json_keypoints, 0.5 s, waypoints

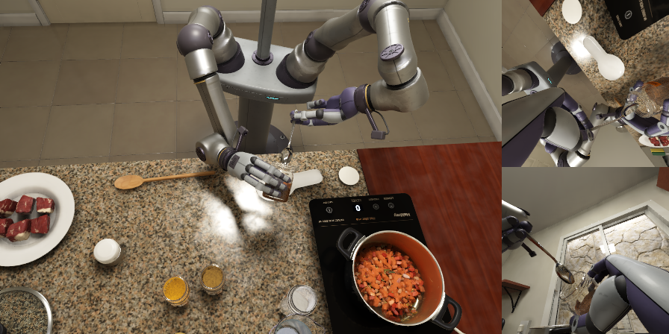R 655 163 199, 25 96 -11, 46 -2 89, 53, tips 17 14 137, 25 83 138, 6 85 138, -15 89 134. L 514 163 275, 25 -96 -14, 44 -2 90, 0, tips 16 -45 136, 23 -59 137, 6 -58 137, -11 -28 71. Camera 1029 120 945, -47 -5 -88, -21 98 6
{"right": {"points": [624.7, 47.6, 212.3, 638.3, 163.8, 166.8, 672.3, 162.1, 231.8], "thumb": [16.6, 14.4, 136.9], "index": [25.4, 83.3, 137.8], "middle": [5.5, 85.2, 137.9], "ring": [-15.2, 88.8, 133.8]}, "left": {"points": [484.0, 277.5, 292.2, 518.4, 162.4, 284.4, 509.6, 162.7, 266.4], "thumb": [16.2, -45.3, 136.5], "index": [23.1, -58.8, 137.0], "middle": [5.5, -58.3, 137.1], "ring": [-11.0, -27.6, 70.6]}}

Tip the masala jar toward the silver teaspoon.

{"right": {"points": [624.6, 47.6, 212.8, 641.7, 163.6, 174.0, 668.6, 162.2, 225.7], "thumb": [17.7, 31.5, 134.9], "index": [24.5, 73.4, 136.3], "middle": [5.5, 79.1, 136.1], "ring": [-15.3, 88.2, 133.6]}, "left": {"points": [519.7, 274.2, 266.6, 553.8, 159.0, 258.0, 544.4, 159.3, 240.3], "thumb": [16.0, -58.1, 132.0], "index": [22.1, -50.4, 133.7], "middle": [5.5, -53.5, 134.7], "ring": [-10.9, -27.6, 70.9]}}
